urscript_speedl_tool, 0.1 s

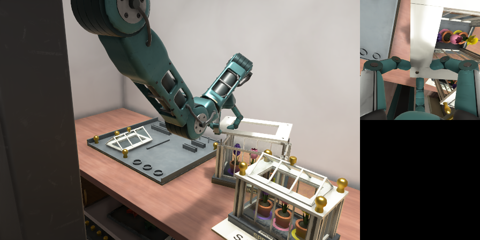R 148 381 945, 5 100 -1, 64 -4 -77, 38, tips 0 -29 136, 26 15 136, -20 12 136. Base. Camera 573, 1 34 94, 100 -2 0

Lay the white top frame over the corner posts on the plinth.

speedl(in_tool([0.016, 0.031, 0.008, 0.00, 0.00, 0.00]), a=5)
rq_move(214)
set_thumb([0.000, 0.000, 0.000])
set_index([0.000, 0.000, 0.000])
set_middle([0.000, 0.000, 0.000])
set_base([0.000, 0.000, 0.00])
